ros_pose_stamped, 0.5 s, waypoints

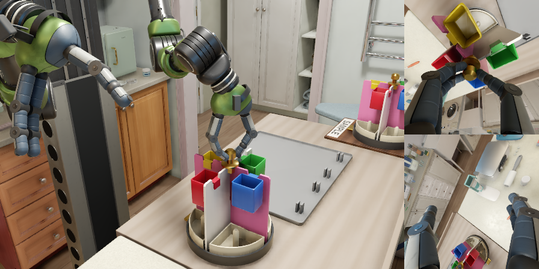R 632 -432 443, 65 -21 -73, -68 -59 -44, 126, tips 0 -75 146, 12 74 147, -12 74 147. L 611 -60 234, 12 -15 -98, 58 81 -5, 15, tips 0 15 143, 12 -17 146, -12 -17 145. Base. Camera 1049 -655 629, -60 68 -43, 76 65 -3
right_pose: {position: {x: 0.6318, y: -0.4318, z: 0.4431}, orientation: {x: -0.814, y: 0.447, z: -0.363, w: 0.069}}
right_gripper: {position: 0.1261}
right_thumb: {thumb_x: 0.0000, thumb_y: -0.0749, thumb_z: 0.1456}
right_index: {index_x: 0.0115, index_y: 0.0736, index_z: 0.1467}
right_middle: {middle_x: -0.0115, middle_y: 0.0736, middle_z: 0.1467}
left_pose: {position: {x: 0.6106, y: -0.0599, z: 0.2342}, orientation: {x: 0.300, y: 0.949, z: -0.052, w: 0.082}}
left_gripper: {position: 0.0149}
left_thumb: {thumb_x: 0.0000, thumb_y: 0.0150, thumb_z: 0.1429}
left_index: {index_x: 0.0115, index_y: -0.0167, index_z: 0.1457}
left_middle: {middle_x: -0.0115, middle_y: -0.0174, middle_z: 0.1454}
base: {forward: 0.0000, left: 0.0000, turn_left: 0.000}

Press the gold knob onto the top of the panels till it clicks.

right_pose: {position: {x: 0.6311, y: -0.4318, z: 0.4431}, orientation: {x: -0.814, y: 0.447, z: -0.364, w: 0.069}}
left_pose: {position: {x: 0.6090, y: -0.0593, z: 0.2370}, orientation: {x: 0.300, y: 0.949, z: -0.049, w: 0.082}}
left_gripper: {position: 0.0006}
left_thumb: {thumb_x: 0.0000, thumb_y: -0.0114, thumb_z: 0.1295}
left_index: {index_x: 0.0115, index_y: 0.0075, index_z: 0.1359}
left_middle: {middle_x: -0.0115, middle_y: 0.0057, middle_z: 0.1359}
base: {forward: -0.0001, left: 0.0000, turn_left: 0.000}
